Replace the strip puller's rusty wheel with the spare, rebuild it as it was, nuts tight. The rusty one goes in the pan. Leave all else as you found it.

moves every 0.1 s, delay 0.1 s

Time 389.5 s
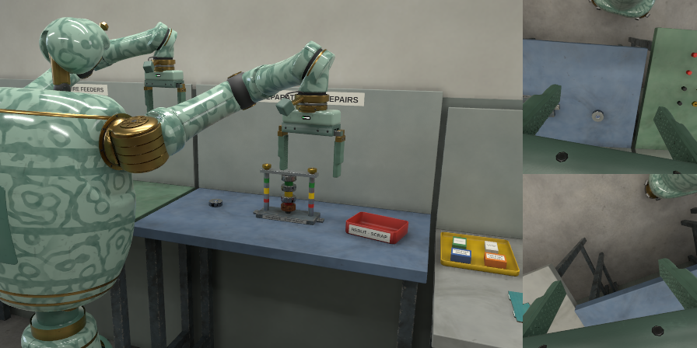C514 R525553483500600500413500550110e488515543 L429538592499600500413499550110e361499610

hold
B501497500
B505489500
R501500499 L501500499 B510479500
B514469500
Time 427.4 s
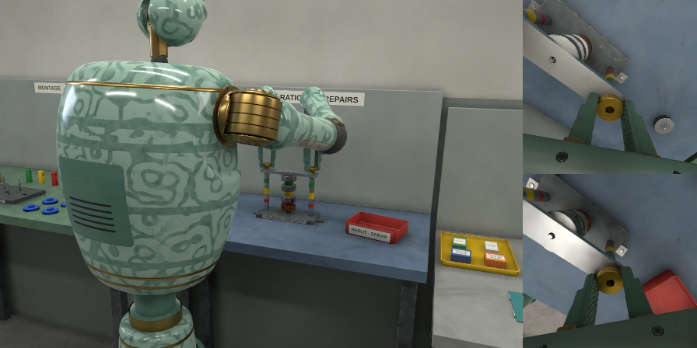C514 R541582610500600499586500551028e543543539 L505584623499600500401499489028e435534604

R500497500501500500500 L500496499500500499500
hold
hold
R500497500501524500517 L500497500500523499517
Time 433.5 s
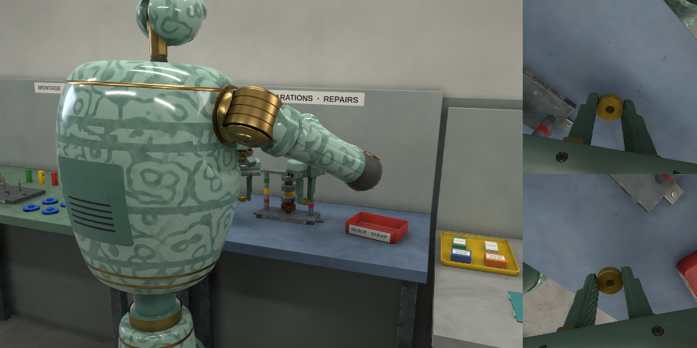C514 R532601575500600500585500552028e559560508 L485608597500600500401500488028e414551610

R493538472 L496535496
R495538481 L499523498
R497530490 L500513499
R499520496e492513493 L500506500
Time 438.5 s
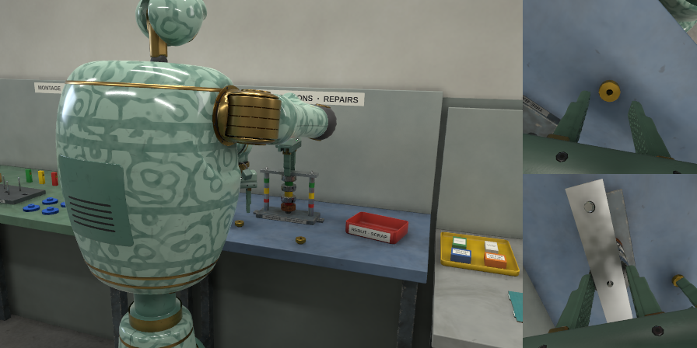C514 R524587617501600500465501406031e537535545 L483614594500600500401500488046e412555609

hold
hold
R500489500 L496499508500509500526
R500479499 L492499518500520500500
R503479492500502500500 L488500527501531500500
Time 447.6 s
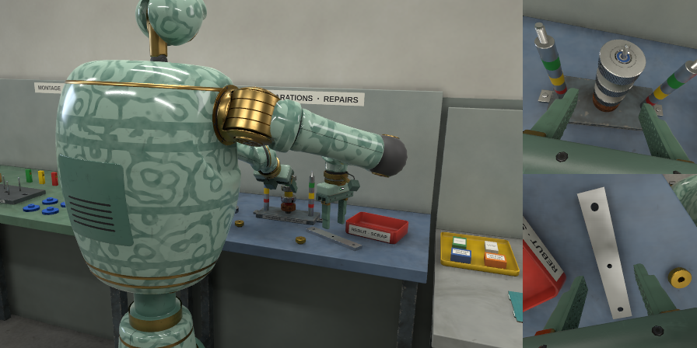C514 R554614568500600500424500435056e569547498 L520598609534564569590501456072e436549599

L504499511
hold
hold
hold
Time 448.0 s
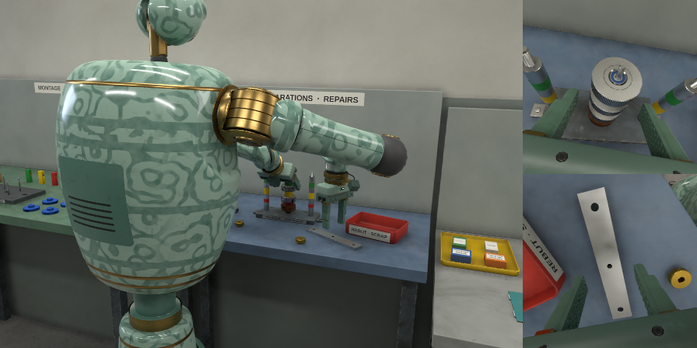C514 R554614568500600500424500435056e569547498 L522598613535564568589500455072e436547600

L502505505
L505511510
L506516512
L505520512
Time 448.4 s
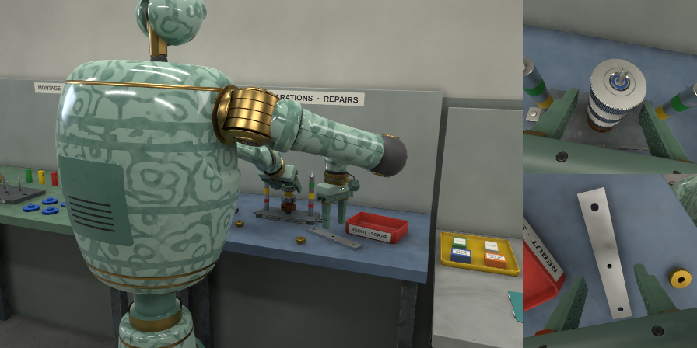C514 R554614568500600500424500435056e569547498 L523601616535564568589500455072e437548599

L503519508
L501514503
L500508500
L500504499
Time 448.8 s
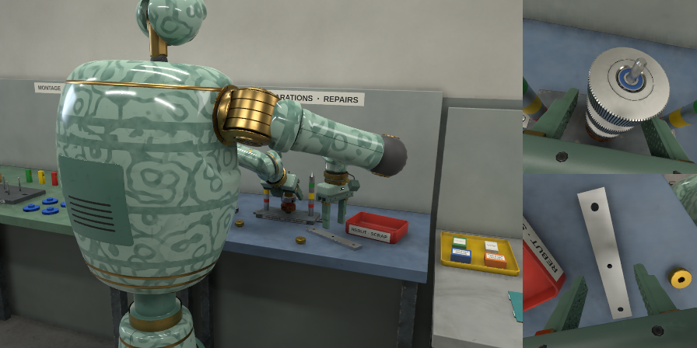C514 R554614568500600500424500435056e569547498 L525609619535564568589500455072e438551596

hold
hold
L499499500500500500468
hold
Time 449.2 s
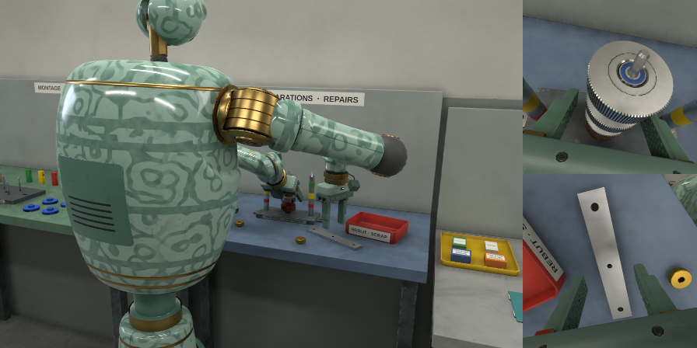C514 R554614568500600500424500435056e569547498 L525610619535564568589500455072e438552596

hold
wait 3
L500493500
L500486500
L500476500
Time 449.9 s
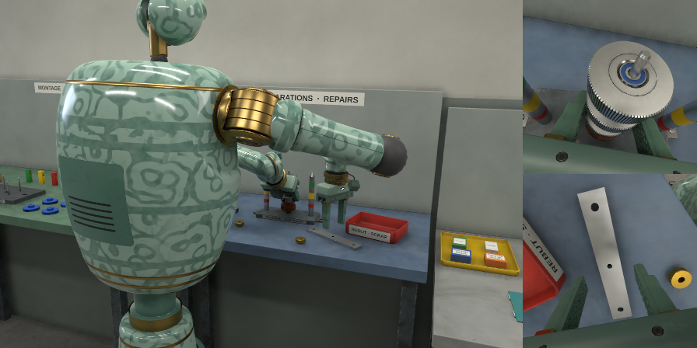C514 R554614568500600500424500435056e569547498 L525610619535564568589500455049e438551596

L499470499e499484508
L499463499
L499461499
L499463499
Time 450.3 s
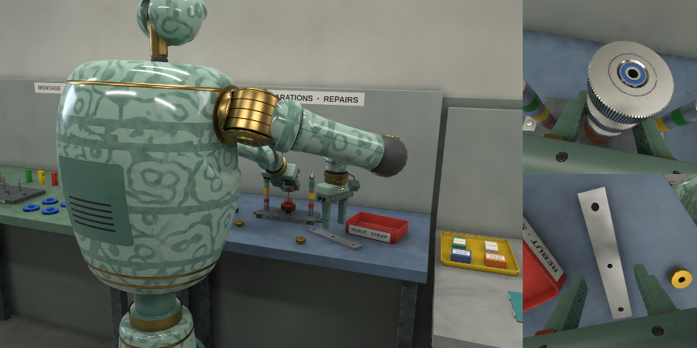C514 R554614568500600500424500435056e569547498 L525598619535565568589500455049e437545600

L499467499
L499473499
R499499500500499499516 L498479499
R497499503498494498500 L493483502
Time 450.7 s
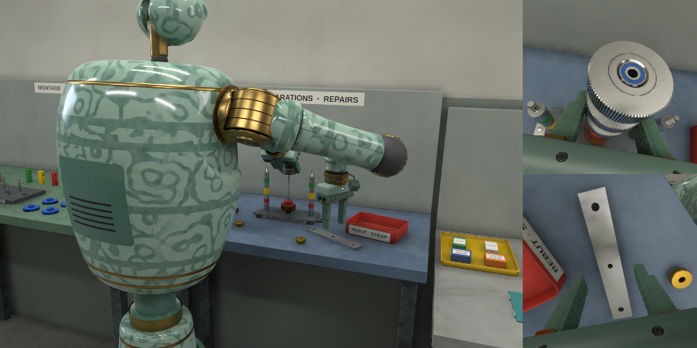C514 R554614568500600500424500435056e569547498 L525585619534565568589500455049e437539602

R494498506497488497500 L485486507
R490497510495480494500 L476490513
R489496514494474492500 L469492517
R488495517494471490500 L465492519
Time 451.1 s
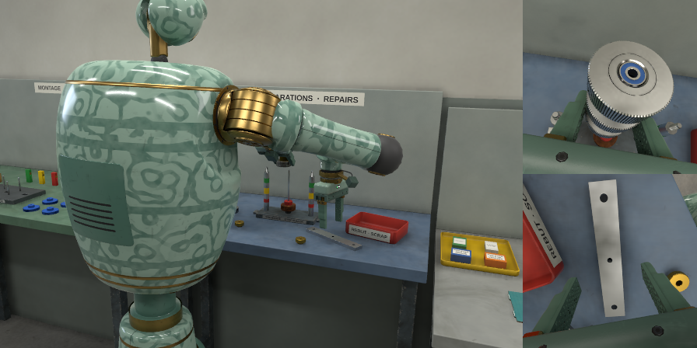C514 R551614571506600496437500422072e567547504 L519580622535564568589500455049e431537606

R488496517495470489500 L463492520
R488495518497469489500 L462492521e464493515
R488496519498470489500 L463493521e462492513
R488495520499470488500 L463493520e462494510
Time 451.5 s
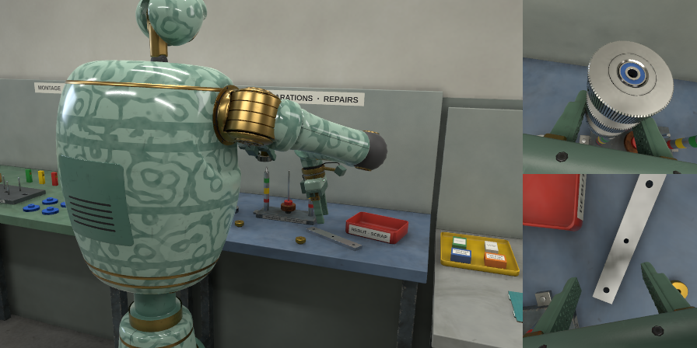C514 R547612579524597495478500402072e562547515 L503577631535564568589500455049e415535614

R488495521500469488500 L462493520e461495508
R487495521502469488500 L463493520e461494506
R487495521504470488500 L463493520e461494503
R486494521505470489500 L463492520e460494501
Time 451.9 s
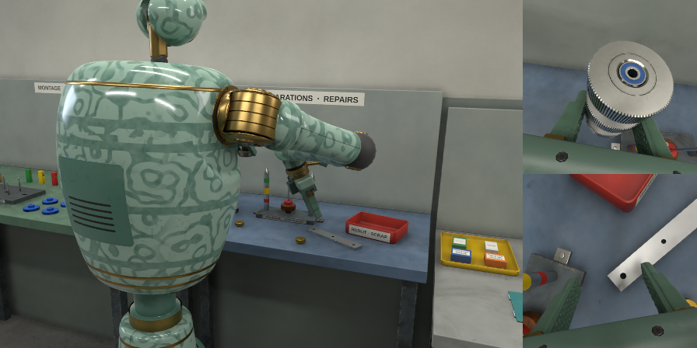C514 R541610588540591510525500403072e557549521 L487576640535565568589500455049e397533618

R485495522506469490500 L463492520e461494499
R485495522507469491500 L463493520e462496496
R485494523508469492500 L463492520e462495494
R483494522510470493500 L463493519e463495492
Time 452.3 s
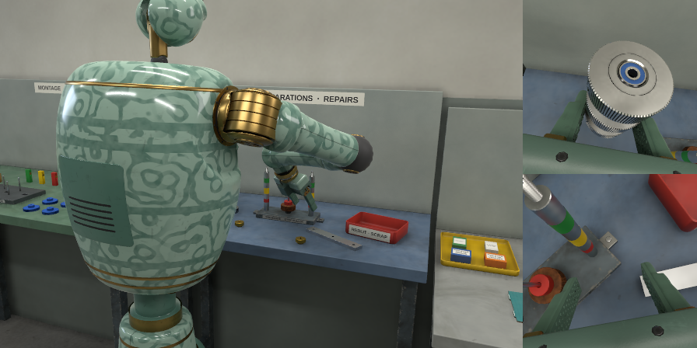C514 R535608598543582538567500425072e556551522 L470573650535565568589500455049e379531617

R482494522511470493500 L463493519501499500500e465495491
R483494521510471495500 L463493520e465496489
R484495518510473497500 L464496520e468497488
R488495514508479498500 L469502517e475499489
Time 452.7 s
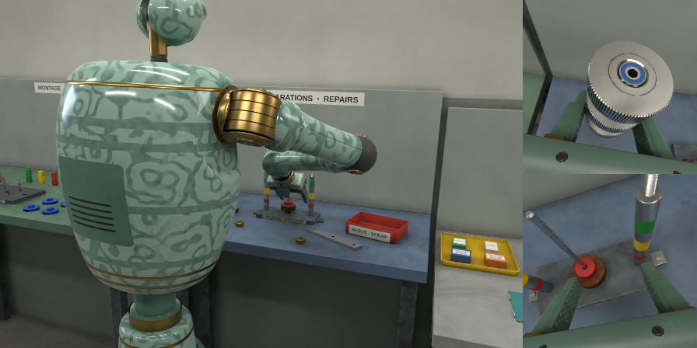C514 R528606607530572562591499457072e558550519 L456572658534565568589500455049e364529613

R492497508505486499500 L476508512e481502491
R496498504503493500500 L486511506e490504495
L494510502e496504498
R501499499 L498505500e499502499
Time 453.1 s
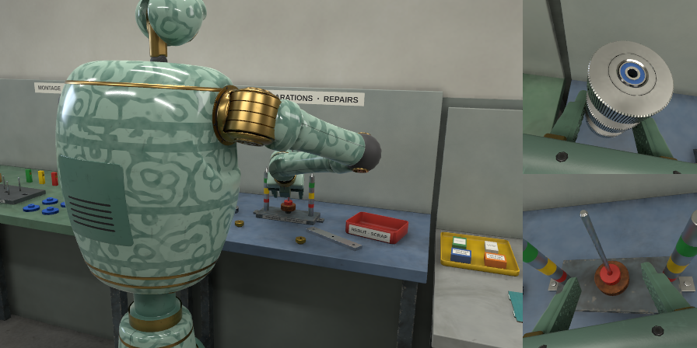C514 R523605613512565575599499485072e560549517 L444575665534565568589500455049e355530609

Le501500500
hold
hold
hold
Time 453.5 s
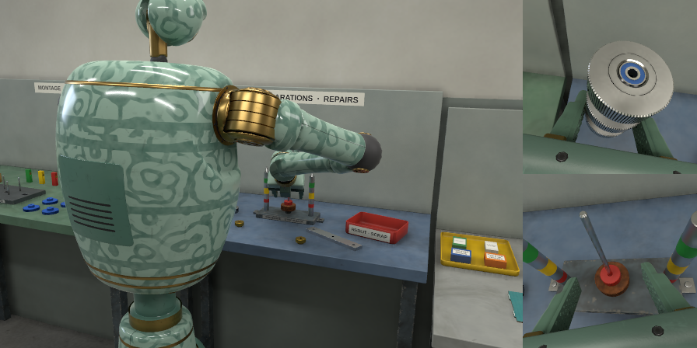C514 R523605613512564576599499485072e560549517 L443577665534565568590500456049e355530609

hold
hold
L499496497
R500499499
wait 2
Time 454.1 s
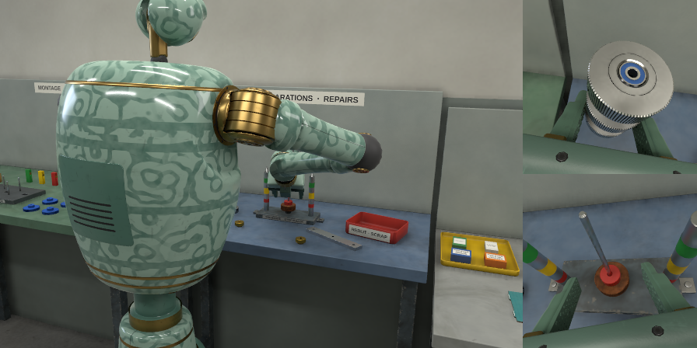C514 R523605613512564576599499485072e560549517 L443577665534565568590500456049e355530609

R501507507
R501515515
R500521514500500501500 L500498499
R500522509
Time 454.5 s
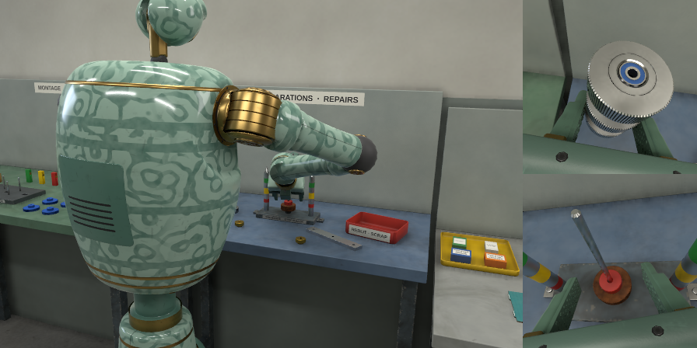C514 R523609617512564576599500485072e558551519 L443577665534565568590500456049e355530609

R501516504
R500508500
R500502499
hold
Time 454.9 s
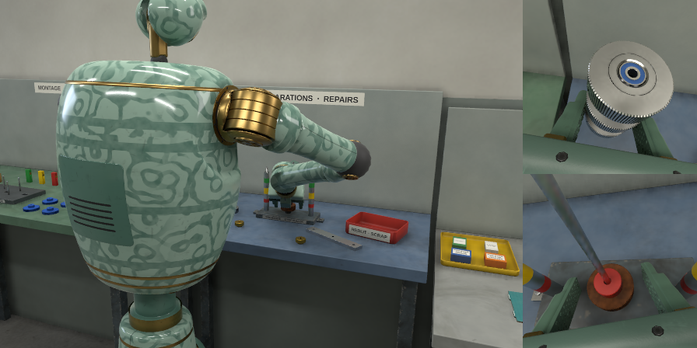C514 R524615619512565576599500485072e555554521 L443577665534565568590500456049e355530609

hold
R500499499500500500468
hold
hold
hold
